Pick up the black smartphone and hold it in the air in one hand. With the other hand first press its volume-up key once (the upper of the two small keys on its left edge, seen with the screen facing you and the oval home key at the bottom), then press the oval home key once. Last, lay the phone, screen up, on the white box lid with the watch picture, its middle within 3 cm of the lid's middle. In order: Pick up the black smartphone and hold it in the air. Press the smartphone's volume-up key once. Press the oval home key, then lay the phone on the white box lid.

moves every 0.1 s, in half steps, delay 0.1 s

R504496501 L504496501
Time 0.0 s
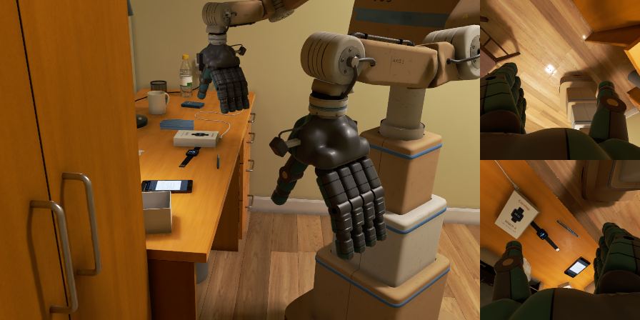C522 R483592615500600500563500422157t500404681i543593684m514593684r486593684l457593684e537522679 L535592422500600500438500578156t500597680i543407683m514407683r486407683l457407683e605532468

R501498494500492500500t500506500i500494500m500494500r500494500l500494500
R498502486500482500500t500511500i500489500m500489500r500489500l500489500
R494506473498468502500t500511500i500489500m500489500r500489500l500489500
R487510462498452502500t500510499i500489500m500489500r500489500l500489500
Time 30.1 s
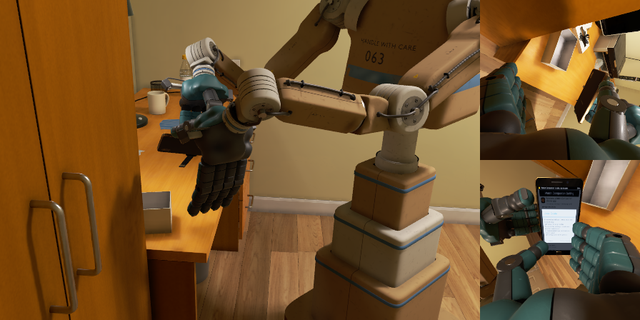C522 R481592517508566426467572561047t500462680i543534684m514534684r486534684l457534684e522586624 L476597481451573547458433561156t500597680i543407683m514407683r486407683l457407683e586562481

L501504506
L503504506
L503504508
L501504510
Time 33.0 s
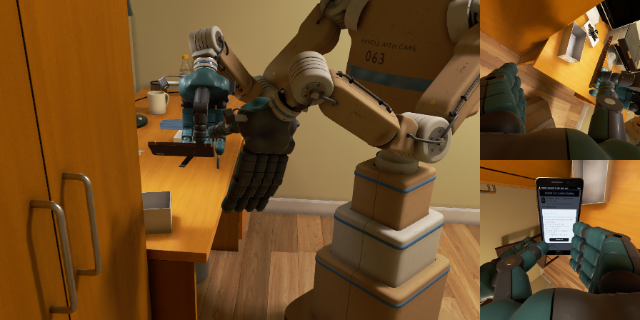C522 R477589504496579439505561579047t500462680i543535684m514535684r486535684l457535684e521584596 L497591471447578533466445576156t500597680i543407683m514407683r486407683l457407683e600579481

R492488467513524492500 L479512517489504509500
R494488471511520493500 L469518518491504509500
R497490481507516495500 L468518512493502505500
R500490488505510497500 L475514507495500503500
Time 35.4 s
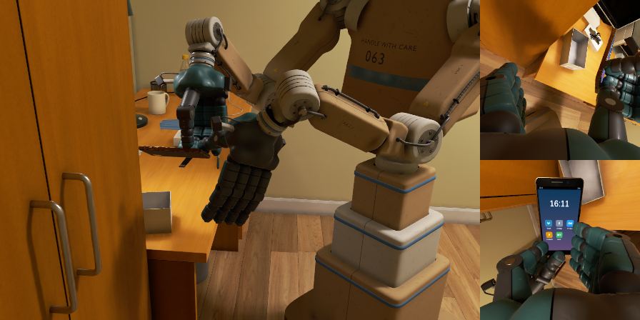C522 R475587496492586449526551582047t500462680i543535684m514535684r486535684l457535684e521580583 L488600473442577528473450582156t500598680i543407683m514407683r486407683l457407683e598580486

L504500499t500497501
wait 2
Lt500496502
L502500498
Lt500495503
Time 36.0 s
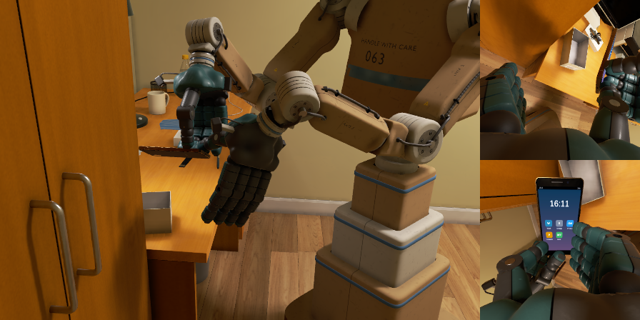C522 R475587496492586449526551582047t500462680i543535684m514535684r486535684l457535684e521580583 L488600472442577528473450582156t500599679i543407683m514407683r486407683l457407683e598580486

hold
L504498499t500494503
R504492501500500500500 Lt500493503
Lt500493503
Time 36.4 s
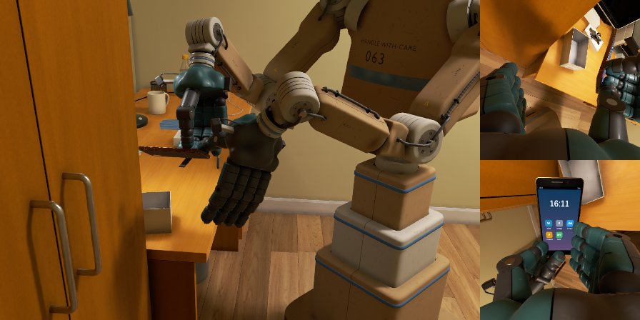C522 R475587496492586449526551582047t500462680i543535684m514535684r486535684l457535684e521580583 L488600472442576528474449582156t500598680i543407683m514407683r486407683l457407683e598580486

R504492503 Lt500493503
hold
Lt500493503
hold
R503494505 L506494501
R503494508500502500500 L509482505
R500496516502504498500 L516472500t500493503
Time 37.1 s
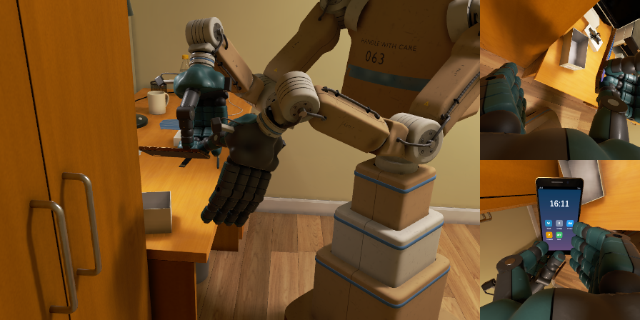C522 R475588496492586449527551582047t500462680i543535684m514535684r486535684l457535684e521580584 L488600473442576528473449582156t500596680i543407683m514407683r486407683l457407683e598580486

R499498524502504498500 L526468489
R499502538503506496500 L541464469t500501500
R496506556505512495500 L558460445t500504498
R492510576505518493500 L566458434t500505498
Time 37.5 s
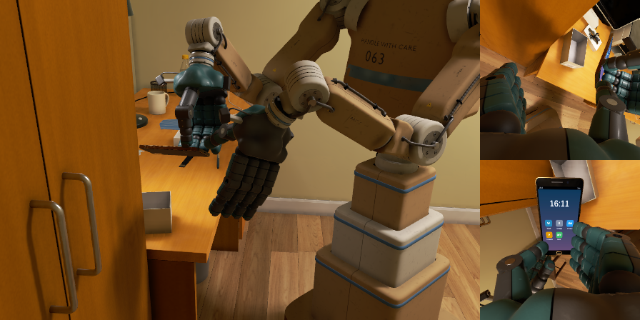C522 R474588503492587451532549581047t500462680i543535684m514535684r486535684l457535684e519581590 L495593468442577527473450582156t500592682i543407683m514407683r486407683l457407683e603580480

R489514591507522493500 L561466436
R488514603507524491500 L549474448
R488514605507524491500 L538482461
R488514605509524491500 L523488477
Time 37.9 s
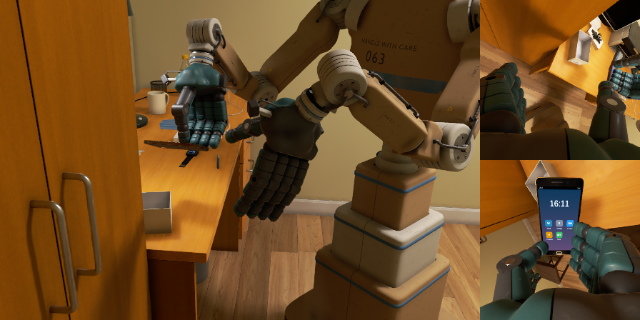C522 R471592523490590457548543577047t500462680i543535684m514535684r486535684l457535684e516582609 L507587455442577528473450582156t500596680i543407683m514407683r486407683l457407683e611578469

R488514605509524491500
R488514603509526491500 L504496499
R490514604511526491500
R490514604511524491500
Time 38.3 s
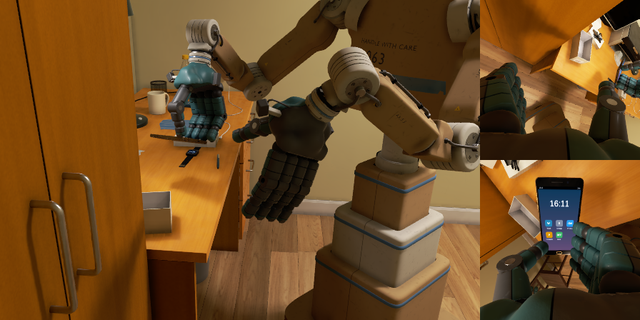C522 R468596546489593465565534568047t500462680i543535684m514535684r486535684l457535684e515577631 L508586453442577528473450582156t500597680i543407683m514407683r486407683l457407683e611578467

R492514604511524491500
R492512604513524492500
R494510604515524492500
R494510604513526492500
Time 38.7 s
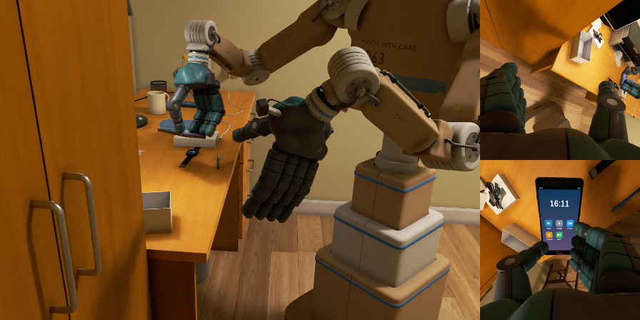C522 R465600568489596475578524558047t500462680i543535684m514535684r486535684l457535684e516567651 L508586453442577528473450582156t500597680i543407683m514407683r486407683l457407683e611578467

R494512604513526492500
R494510604515526492500
R494510604515526492500
R494510606515526492500
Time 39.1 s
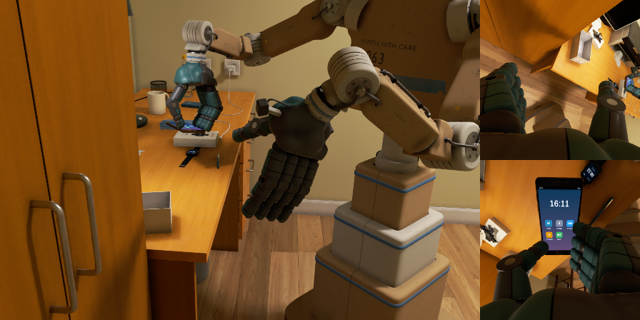C522 R464604591492599486589513543047t500462680i543535684m514535684r486535684l457535684e519554667 L508586453442577528473450582156t500597680i543407683m514407683r486407683l457407683e612578467

R494510606513526492500
R494514604513528492500
R496518604513528494500
R496526600509528495500
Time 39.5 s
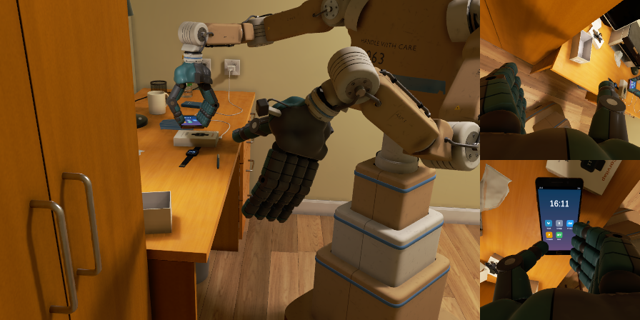C522 R462608613497600496597504524047t500462680i543535684m514535684r486535684l457535684e523541677 L508586453442577528473450582156t500597680i543407683m514407683r486407683l457407683e612578467

R497534598507530495500
R500540591505528497500
R504544575502524498500
R506542557502520498500
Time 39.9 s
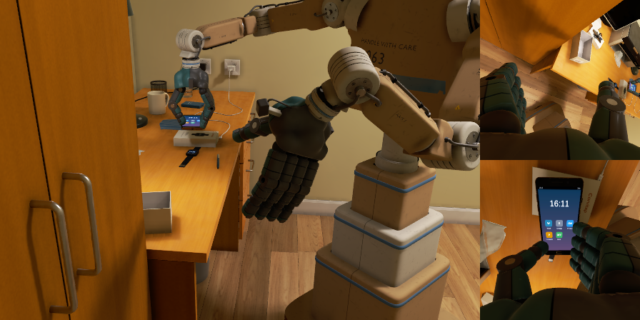C522 R460617633500600500600500504047t500462680i543535684m514535684r486535684l457535684e527535683 L508587453442577528473450582156t500597680i543407683m514407683r486407683l457407683e612578467

R506536541500516498500
R506528527500510500500
R507522511
R506516501
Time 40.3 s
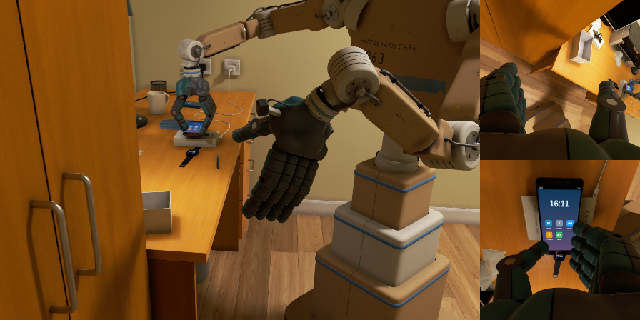C522 R461626641502600499600498493047t500462680i543535684m514535684r486535684l457535684e530539684 L508587453442577528473450582156t500597680i543407683m514407683r486407683l457407683e612578467

R504510501
R502506500
R502500500
R504498501
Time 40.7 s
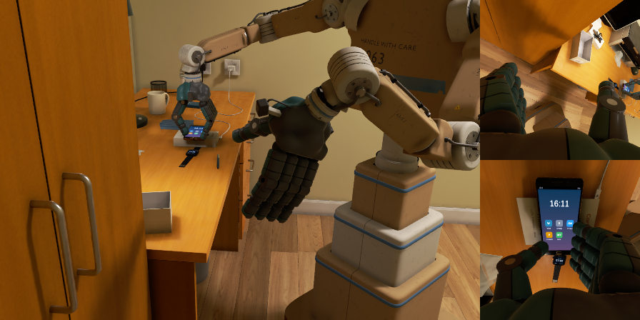C522 R461629641502600499600498494047t500462680i543535684m514535684r486535684l457535684e530543683 L508586453442577528473450582156t500597680i543407683m514407683r486407683l457407683e612578467

hold
hold
R504492503t500522494i500491498m500491498r500491498l500491498
R504486503t500499501i500510501m500510501r500510501l500510501
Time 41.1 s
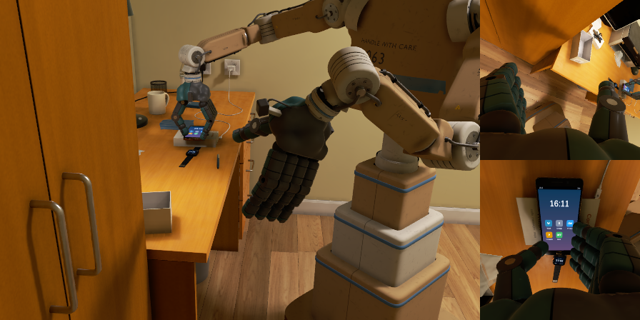C522 R461629641502600499600498494047t500462680i543535684m514535684r486535684l457535684e530542683 L508587453442577528473450582156t500597680i543407683m514407683r486407683l457407683e611578467

R504484501t500473502i500525501m500525501r500525501l500530501
R504482501t500461500i500537499m500537499r500537499l500536499 L504496499
R504482501t500464499i500529498m500529498r500529498l500529498
R504480501i500517498m500517498r500517498l500517498
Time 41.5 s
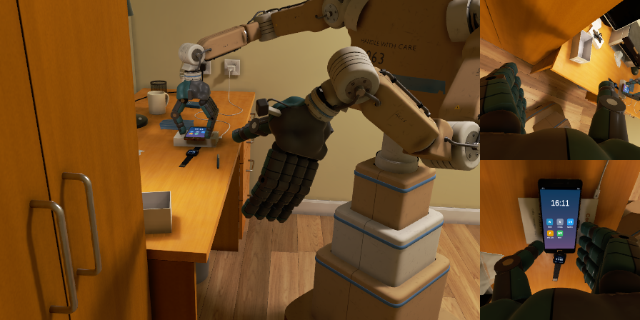C522 R461626642501600499600499494098t500440682i543563685m514563685r486563685l457563685e530539684 L508586453442577528473450582156t500597680i543407683m514407683r486407683l457407683e612578467

R502472500
R500458500
R497436495
R491420491t500498500
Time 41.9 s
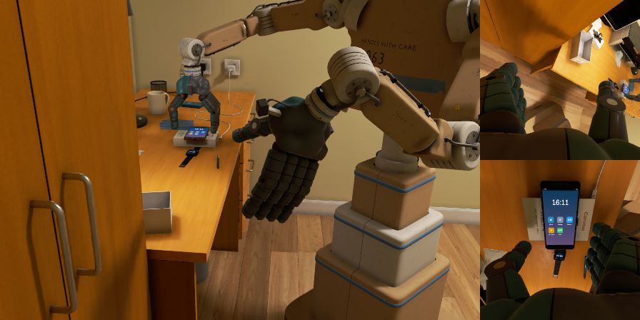C522 R461620641501600499600499494124t500425680i543574684m514574684r486574684l457574684e528530684 L508587453442577528473450582156t500597680i543407683m514407683r486407683l457407683e612578467

R486420486
R482430483
R486448486
R491464491
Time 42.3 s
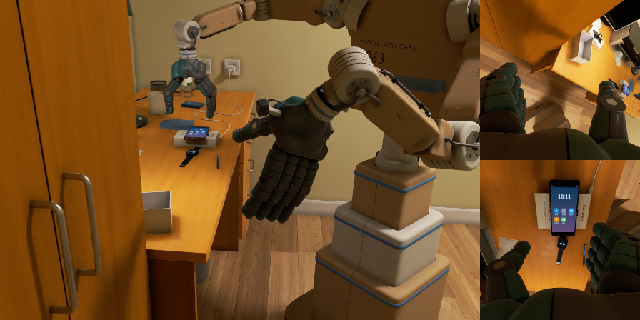C522 R457605638501600500600499494125t500423680i543574684m514574684r486574684l457574684e525521682 L508587453442577528473450582156t500597680i543407683m514407683r486407683l457407683e612578467

R498480498
R502490500
hold
hold
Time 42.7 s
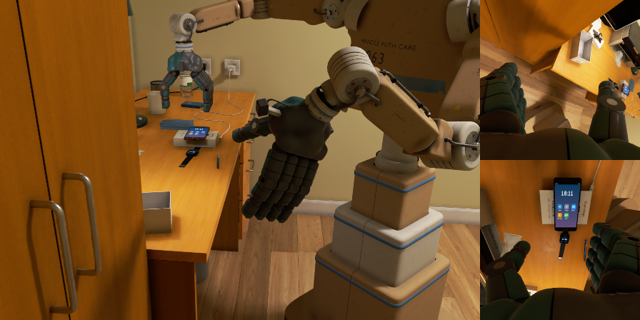C522 R455602637502600499600498494125t500423680i543574684m514574684r486574684l457574684e524521681 L508586453442577528473450582156t500597680i543407683m514407683r486407683l457407683e612578467

hold
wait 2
R508494503
hold
hold
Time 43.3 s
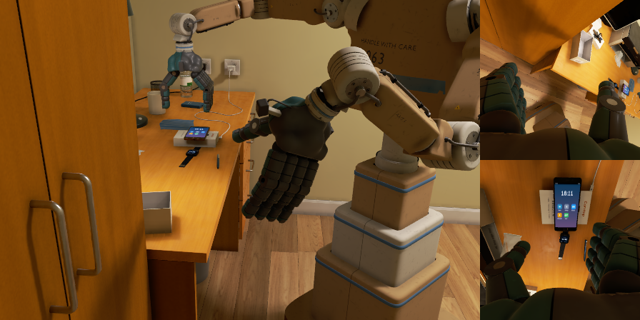C522 R455602637502600500600498494125t500423680i543574684m514574684r486574684l457574684e524520682 L508587453442577528473450582156t500597680i543407683m514407683r486407683l457407683e612578467

hold
hold
hold
hold
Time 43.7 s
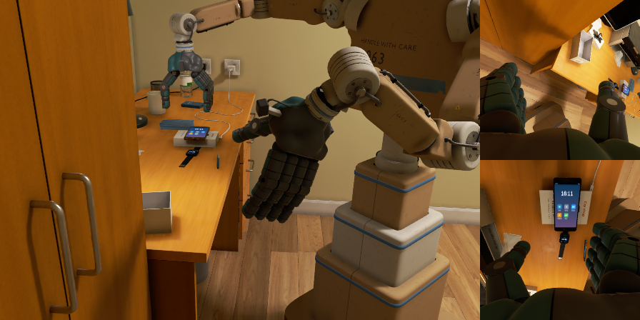C522 R455602637502600499600498494125t500423680i543574684m514574684r486574684l457574684e524520682 L508587453442577528473450582156t500597680i543407683m514407683r486407683l457407683e612578467

hold
hold
hold
hold
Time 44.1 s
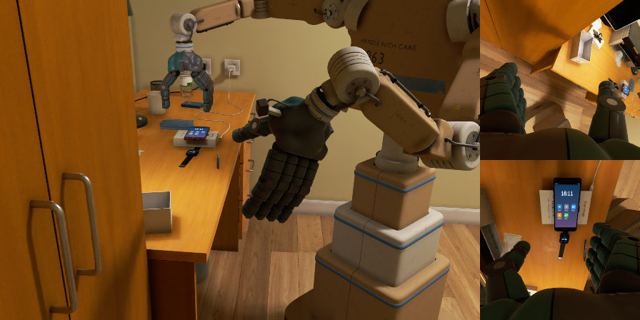C522 R455602637502600499600498494125t500423680i543574684m514574684r486574684l457574684e524520682 L508586453442577528473450582156t500597680i543407683m514407683r486407683l457407683e612578467

done
